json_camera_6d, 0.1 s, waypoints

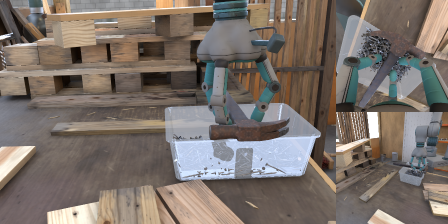R 124 9 645, 8 96 27, -100 8 0, 49, tips 0 -42 179, 24 18 176, -24 18 176. Camera 328, -3 -95 -32
{"arm": {"position": [0.124, 0.009, 0.645], "rotation": [0.020, 0.271, -0.962, -0.997, 0.083, 0.002], "gripper": 0.049, "thumb": [0.000, -0.042, 0.179], "index": [0.024, 0.018, 0.176], "middle": [-0.024, 0.018, 0.176]}}

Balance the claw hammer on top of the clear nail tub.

{"arm": {"position": [0.124, 0.009, 0.645], "rotation": [0.020, 0.270, -0.963, -0.997, 0.082, 0.002], "gripper": 0.063, "thumb": [0.000, -0.043, 0.178], "index": [0.035, 0.022, 0.178], "middle": [-0.034, 0.022, 0.177]}}
